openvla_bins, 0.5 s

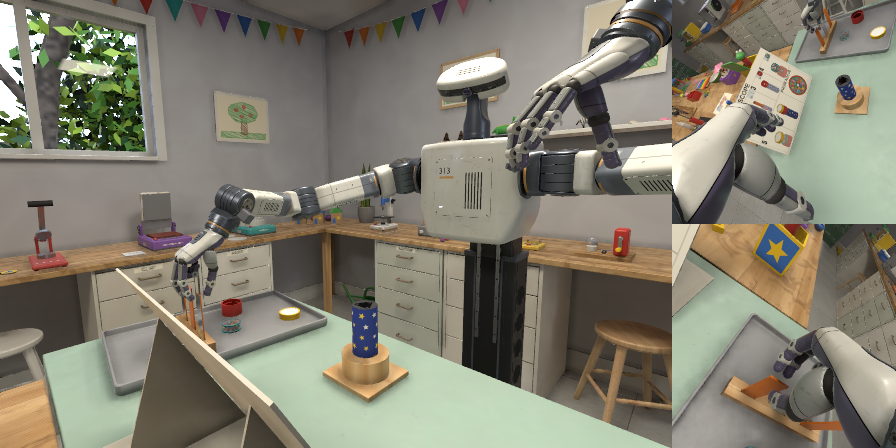R -308 152 777, 2 99 14, -79 10 -61, 22, tips 15 28 124, 24 65 125, 7 65 126, -10 40 66, -21 39 59. L 288 -81 442, 2 99 13, 100 -1 -9, 96, tips 15 12 123, 21 -106 124, 4 -106 125, -13 -107 122, -28 -104 102. Base. Camera 389, -2 -99 -14

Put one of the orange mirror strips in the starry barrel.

128 139 129 128 128 128 51 128 131 128 128 126 128 128 126 128 128 128 128 128 128 128 128 128 128 128 128 128 255 128 128 128 128 128 128 128 128 128 128 128 128 128 128 128 128 128 128
